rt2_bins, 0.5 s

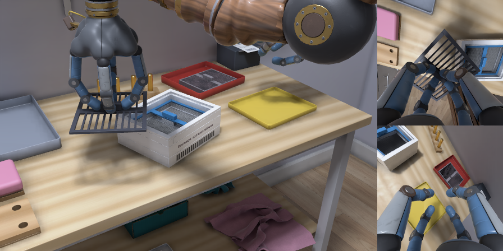R 539 -191 180, 66 7 -75, 1 -100 -8, 50, tips 0 -34 179, 35 0 179, 0 35 179, -34 0 179. L 646 292 172, 1 0 -100, 68 -74 0, 8, tips 0 12 178, 29 0 178, 0 -16 178, -29 0 178. Base. Camera 59 787 544, 53 -69 -49, -79 -62 0

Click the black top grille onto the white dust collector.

0 128 128 128 128 128 128 190 128 128 128 128 128 128 128 128 128 128 128 128 125 58 138 128 129 60 255 128 128 128 128 129 128 128 128 128 128 128 128 128 128 128
